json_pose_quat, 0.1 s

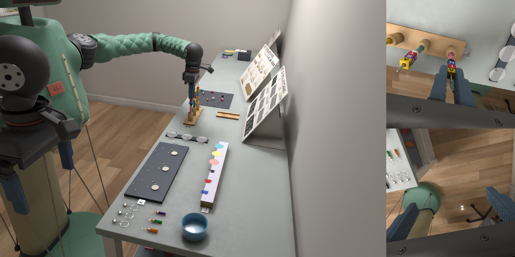R 508 -539 1191, 0 0 -100, 0 -100 0, 110. L 559 379 1008, 0 0 -100, -1 -100 0, 12. Base. Camera 834 -859 1526, -18 86 -48, 97 23 4
{"right": {"position": [0.508, -0.539, 1.191], "rotation": [0.001, -1.000, 0.000, 0.001], "gripper": 0.110}, "left": {"position": [0.559, 0.379, 1.008], "rotation": [0.000, 1.000, -0.004, -0.002], "gripper": 0.012}, "base": [0.000, 0.000, 0.000]}

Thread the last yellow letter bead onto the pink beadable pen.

{"left": {"rotation": [0.001, 1.000, -0.004, -0.002], "gripper": 0.027}}
